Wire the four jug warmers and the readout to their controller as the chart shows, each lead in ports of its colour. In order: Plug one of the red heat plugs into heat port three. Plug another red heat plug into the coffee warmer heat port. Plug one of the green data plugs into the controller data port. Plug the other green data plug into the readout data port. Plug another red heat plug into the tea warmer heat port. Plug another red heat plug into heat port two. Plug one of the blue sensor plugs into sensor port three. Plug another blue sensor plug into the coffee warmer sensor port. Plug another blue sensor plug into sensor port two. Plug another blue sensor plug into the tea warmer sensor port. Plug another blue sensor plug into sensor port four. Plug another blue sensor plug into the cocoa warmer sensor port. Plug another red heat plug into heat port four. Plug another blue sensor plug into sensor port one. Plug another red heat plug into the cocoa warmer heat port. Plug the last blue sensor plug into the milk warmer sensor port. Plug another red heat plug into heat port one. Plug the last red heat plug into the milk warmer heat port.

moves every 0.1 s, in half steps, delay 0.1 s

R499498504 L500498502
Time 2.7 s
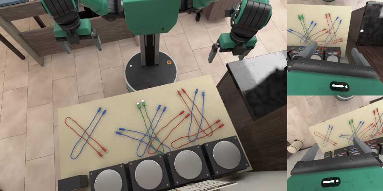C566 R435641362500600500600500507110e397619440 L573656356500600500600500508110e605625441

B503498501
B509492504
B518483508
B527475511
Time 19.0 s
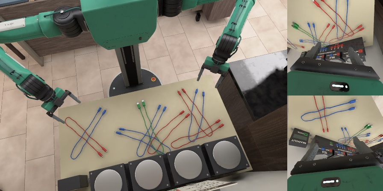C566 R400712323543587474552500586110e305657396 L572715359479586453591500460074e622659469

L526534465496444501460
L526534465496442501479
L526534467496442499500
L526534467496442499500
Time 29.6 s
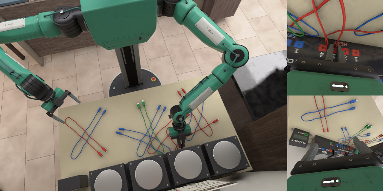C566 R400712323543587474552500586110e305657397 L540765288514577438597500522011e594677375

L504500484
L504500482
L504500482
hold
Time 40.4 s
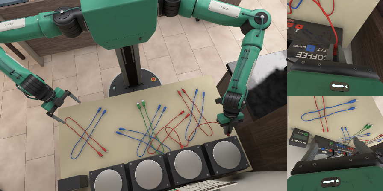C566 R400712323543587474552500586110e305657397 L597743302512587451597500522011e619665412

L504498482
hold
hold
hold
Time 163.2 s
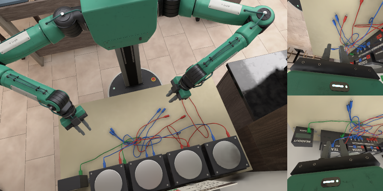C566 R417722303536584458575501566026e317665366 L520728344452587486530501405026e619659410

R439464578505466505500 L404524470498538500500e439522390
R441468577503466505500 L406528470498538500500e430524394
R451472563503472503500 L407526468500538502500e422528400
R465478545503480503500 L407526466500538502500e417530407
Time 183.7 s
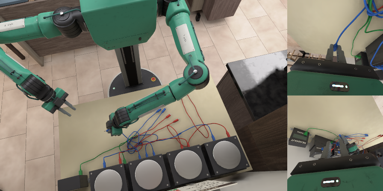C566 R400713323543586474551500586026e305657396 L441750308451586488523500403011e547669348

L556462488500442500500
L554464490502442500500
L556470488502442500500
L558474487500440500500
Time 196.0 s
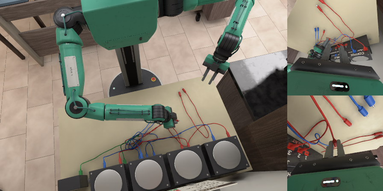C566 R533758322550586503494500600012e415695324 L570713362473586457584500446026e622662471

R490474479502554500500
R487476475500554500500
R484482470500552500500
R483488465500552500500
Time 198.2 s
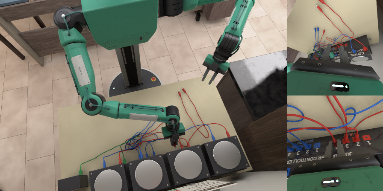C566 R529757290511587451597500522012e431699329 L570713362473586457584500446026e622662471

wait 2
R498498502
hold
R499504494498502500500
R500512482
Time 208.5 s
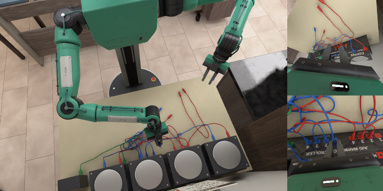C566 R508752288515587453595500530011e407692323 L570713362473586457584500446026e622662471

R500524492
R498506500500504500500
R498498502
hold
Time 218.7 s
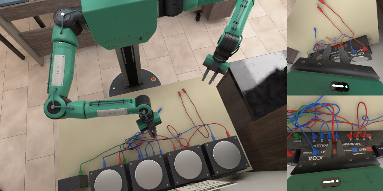C566 R501739296519587454592500538012e396687321 L570713362473586457584500446026e622662471

R502516457500528500500
R501508476498514500500
R499500494498504500500
R498498502
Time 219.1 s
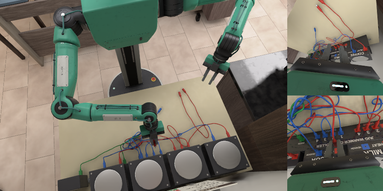C566 R502742288511587451598500522012e403689321 L570713362473586457584500446026e622662471

hold
R498498498
R505498479
R511498461498500500500
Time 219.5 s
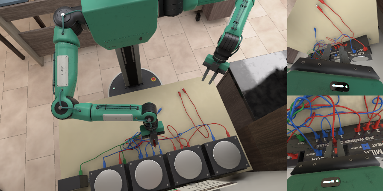C566 R502742287511587451598500522012e403689321 L570713362473586457584500446026e622662471

R509498461
R504498472
R503496480e509492498
R502496484e509492498
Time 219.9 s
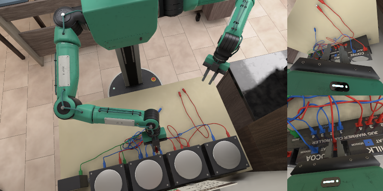C566 R504742280511586451598500522012e406689321 L570713362473586457584500446026e622662471

R502498482e513496499
R503498480
R502498482
hold
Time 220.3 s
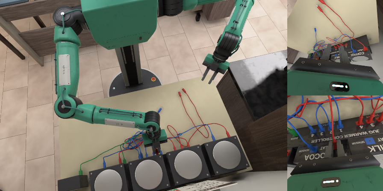C566 R504742278510587451598501522012e407687321 L570713362473586457584499446026e622662471

hold
hold
R498498498
R497498503
R497498505
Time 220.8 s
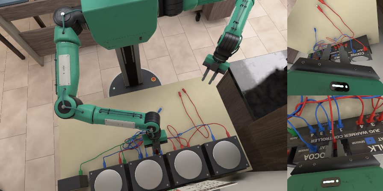C566 R504742277510587451598500522012e407687321 L570713362473586457584500446026e622662470

hold
hold
hold
hold
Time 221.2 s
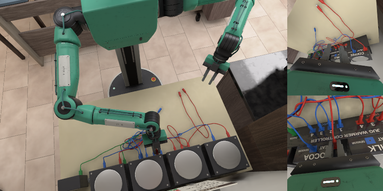C566 R504742277511586450598500522012e407688321 L570713362473586457584500446026e622662471

R499496504500500500510
hold
hold
hold
R494488509498498500500
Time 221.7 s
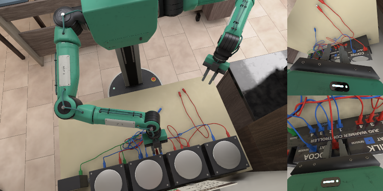C566 R505742278511586450598500522022e407688321 L570713362473586457584500446026e622662471

R491468522
R489456539500486498504
R488460551502464498500
R487472557500450500500e448480496
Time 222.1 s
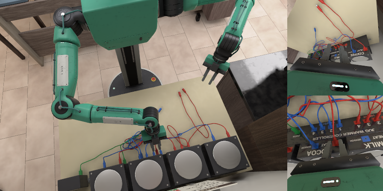C566 R504736282514586451596500526022e403686320 L570713362473586457584500446026e622662471

R487482557500444500500e447478498
R491492555502444500500
R498502555502444500500
R504512556500442500500
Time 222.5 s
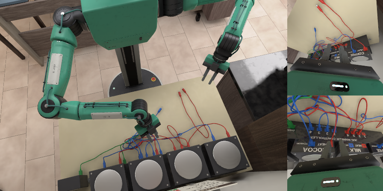C566 R501732294531586460579500561026e391682320 L570713362473586457584500446026e622662471

R508520555500442500500
R508524553500444500500
R508528553502444498500e491502502
R510526556502444498500
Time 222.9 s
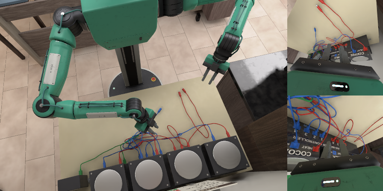C566 R503736306544586476546501589026e386683321 L570713362473586457584500446026e622662471

R508526553500444500500
R509526551500446500500
R509526551500448500500
R509524551500448500500
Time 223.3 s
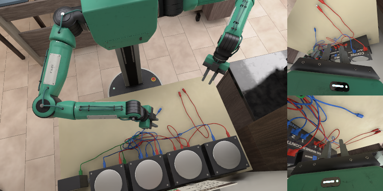C566 R506743317550586497507500600026e386684321 L570713362473586457584500446026e622662471

R507522549500448500500
R508522547500450500500
R507524549500450500500e529510498
R508524547500450500500e533512499
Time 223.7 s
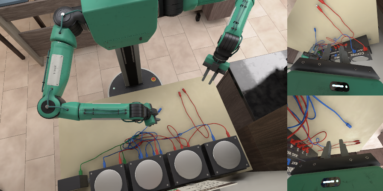C566 R508748327548587516469500595026e390687321 L570713362473586457584500446026e622662471

R506522545500452500500e536516502
R508522547500452500500e538518503
R506522546500452500500e542518504
R507520543500456500500e540516503
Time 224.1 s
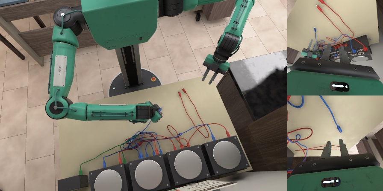C566 R510754337538587532437500577026e397689322 L570713362473586457584500446026e622662471

R505516534500464500500e536508502
R501510523500476500500e524508503
Re512506503
R497500503
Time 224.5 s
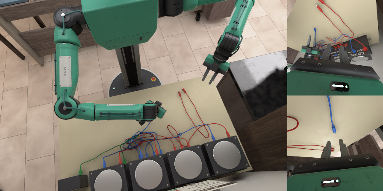C566 R511757344528587541418499558026e404692322 L570713362473586457584500446026e622662471

hold
hold
R500526502
R502552502498502498500
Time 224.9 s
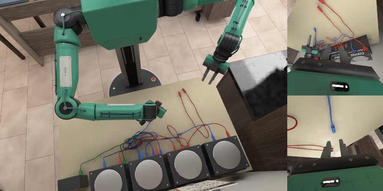C566 R511758344528587541418499557026e404692322 L570713362473586457584500446026e622662471

R502564502
R500560502500502500500e509528512
R498546502500502500500
R498526500
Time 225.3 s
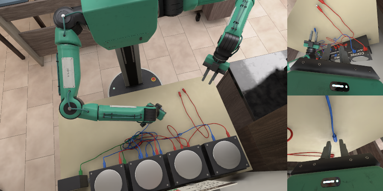C566 R512770344529586541419500558026e406699325 L570713362473586457584500446026e622662471

R498512502
hold
hold
hold
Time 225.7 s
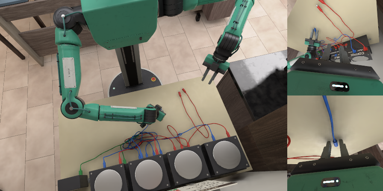C566 R512773344529586541419500558026e406700326 L570713362473586457584499446026e622662471

R498506502498500500474
hold
hold
hold
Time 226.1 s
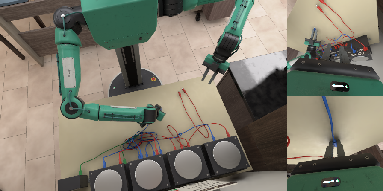C566 R511773344529587540419500558012e406700326 L570713362473586457584499446026e622662471

hold
hold
R497482495500504500500
R494460488500508500500
R495444485500524500500
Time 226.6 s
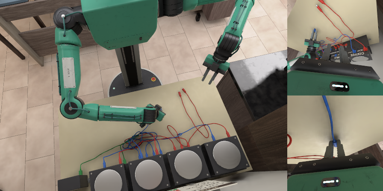C566 R512771343530587540420500560012e406700326 L570713362473586457584500446026e622662471

R500446484500542500500e470472489
R504452481500552498500e472470489
R509458478500554498500e478474491
R510462474500554500500e485478493
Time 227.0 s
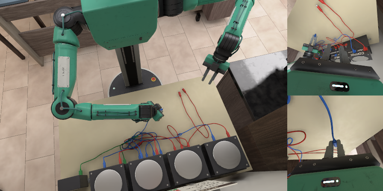C566 R512760339541586529442500582012e399694323 L570713362473586457584499446026e622662471

R513462472500554500500e491486496
R511462470500554500500e495488497
R511464472500554500500
R511464472500554500500
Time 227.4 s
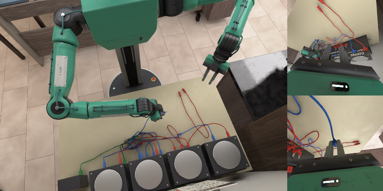C566 R515753333549586510479500598012e397690322 L570713362473586457584500446026e622662471

R511466470500554500500
R511466468500556500500
R513468468500556500500
R513470468500554500500
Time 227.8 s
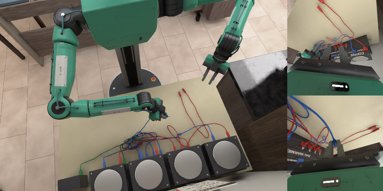C566 R518746326549587490520500598012e398689321 L570713362473586457584500446026e622662471

R514474466500554500500e535502500
R514476464498556500500e543498500
R514476464498556500500
R515478462500554500500
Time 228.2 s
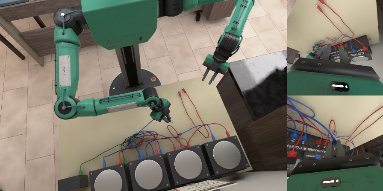C566 R522740318541586471558500582012e406690322 L570713362473586457584500446026e622662471

R513484460500552500500
R512492456500552500500
R513498452500550500500
R514506448500546500500e554498508
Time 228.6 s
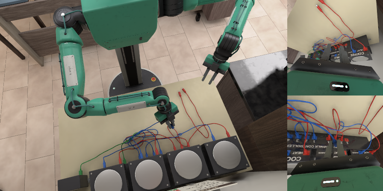C566 R525738308527587458585500553012e416691323 L570713362473586457584500446026e622662471

R512512447498542500500
R509514451498536500500
R507514463500528500500
R501508480
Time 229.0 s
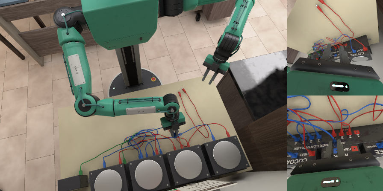C566 R528741297513587452596500526012e427691325 L570713362473586457584500446026e622662471

R497500493498504500500
hold
hold
R504498482
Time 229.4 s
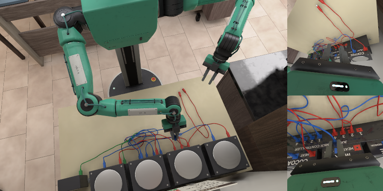C566 R528741295511586451597500522012e429692326 L570713362473586457584500446026e622662471

R508500465500502498500
R508498463
R505498470498500500500
R503496478
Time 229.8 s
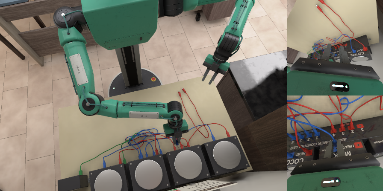C566 R530742289511586451598500521012e431691326 L570713362473586457584500446026e622662471

R502498484
R501498486
R502498484
R502498482
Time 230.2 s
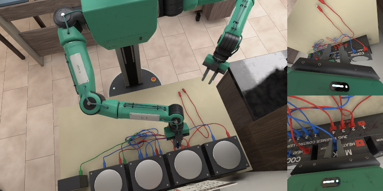C566 R531742285511586451598500522012e433691326 L570713362473586457584499446026e622662471

R503498480
hold
hold
hold
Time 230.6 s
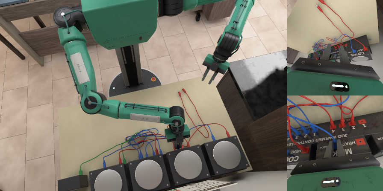C566 R531742283511587451598500522012e434690327 L570713362473586457584499446026e622662470

hold
R498498500e500494498
R497498505
R496498507
hold
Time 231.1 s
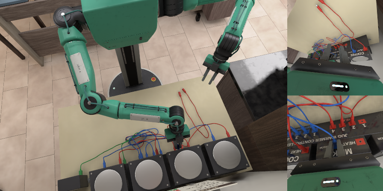C566 R531742283511586450598500522012e433690326 L570713362473586457584500446026e622662470

hold
R497498505500500500510
hold
R497496505
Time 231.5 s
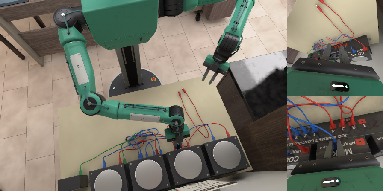C566 R531742284511586450598500522019e433690326 L570713362473586457584500446026e622662471

hold
R497494503 L498500502500502500500
R494476515 L493510505500516500500
R490458533500498498504 L488522509500530500500
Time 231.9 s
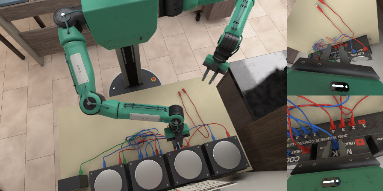C566 R531741284511586450598500522022e433690326 L570713362473586457584500445026e622662471

R482452560500492500500 L484532515500544500500
R470456579500488500500e464488486 L481538518500552498500
R446466574502484500500 L481540518500556498500
R422474554502482500500 L479542518500558500500
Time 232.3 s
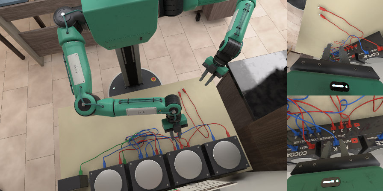C566 R528732296514586450596499527026e427688324 L567720365461586468563500423026e622661468

R404482535502482500500 L479542518502558500500
R394484525502482500500 L479542518500556500500
R391486520502484500500e386490496 L481540518500554500500
R393486519500484500500 L483540519500554498500
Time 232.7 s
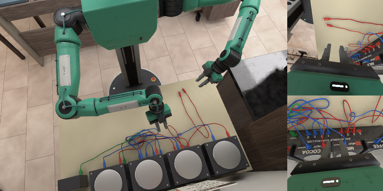C566 R509728304521586453592499540026e405687321 L563729368451586487526500403026e624658458

R395484519500482500500 L484538517500554498500e507498434
R393486521502482502500 L482538516500552500500e503502435
R393486519502484502500 L484538517500550500500e499500434
R393486519502484500500 L484536517498550500500
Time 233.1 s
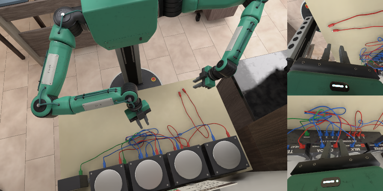C566 R487725308526586456586499551026e380685323 L560738371450586508486500401026e625657445

R393486519500482500500 L484536517500550500500
R393484521500482500500e381470553 L484536517500548498500
R393484519502484500500 L484536515500548498500
R393484519502484500500 L484536515498548500500
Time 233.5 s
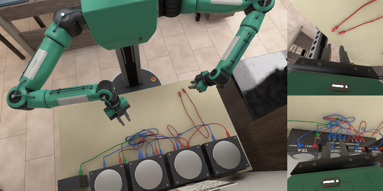C566 R464722312532586460579500562026e354680332 L557747375456586525450500413026e624657432

R395486519500484500500 L486534515498548500500
R395486521500482500500 L486534515500546500500e485520441
R395484519500482500500 L487530513500540498500e486524452
R397484518500484500500 L490522510498530498500e490516465
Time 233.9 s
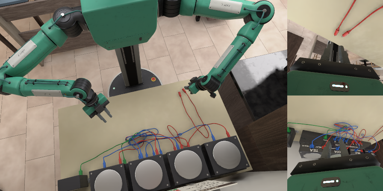C566 R441719316536586465570499571026e330673350 L554755378468586539423500436026e622660419

R395484519502484500500 L496510507500516500500
R395484519502482500500 L499502504500506500500
R397484519500482500500
R403486521500484502500
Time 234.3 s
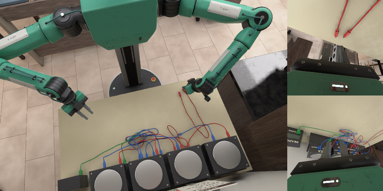C566 R419715320541586470561499580026e312663375 L553758379474586543414500448026e620663415

R420488519500488502500
R442490513500490500500 L502500500
R468494505
hold
